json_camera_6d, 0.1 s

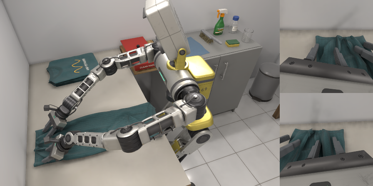R -488 211 1155, -63 76 13, -55 -56 61, 41. L -448 300 1063, -76 49 43, -2 -68 73, 50. Base. Camera 1748, -1 -73 -68
{"right": {"position": [-0.488, 0.211, 1.155], "rotation": [-0.540, -0.317, -0.780, -0.553, -0.564, 0.613], "gripper": 0.041}, "left": {"position": [-0.448, 0.300, 1.063], "rotation": [-0.649, -0.546, -0.530, -0.025, -0.681, 0.732], "gripper": 0.050}, "base": [0.000, 0.000, 0.000]}

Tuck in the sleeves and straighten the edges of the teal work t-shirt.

{"right": {"position": [-0.487, 0.212, 1.156], "rotation": [-0.540, -0.318, -0.779, -0.553, -0.563, 0.613], "gripper": 0.041}, "left": {"position": [-0.448, 0.300, 1.063], "rotation": [-0.649, -0.550, -0.525, -0.025, -0.675, 0.738], "gripper": 0.047}, "base": [0.000, 0.000, 0.000]}
